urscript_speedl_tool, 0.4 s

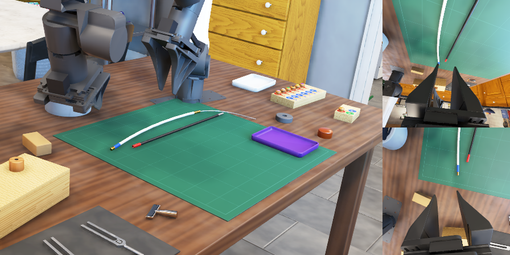R -149 340 931, 8 94 34, 96 2 -27, 40. L -9 348 1082, -27 87 -40, 84 0 -54, 30. Camera 445, 4 37 93, 99 -10 0

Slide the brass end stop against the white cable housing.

speedl(in_tool([0.000, 0.000, 0.000, 0.00, 0.00, 0.00]), a=5) # right
rq_move(117) # right
speedl(in_tool([0.008, -0.002, -0.002, 0.03, 0.05, 0.01]), a=5) # left
rq_move(153) # left
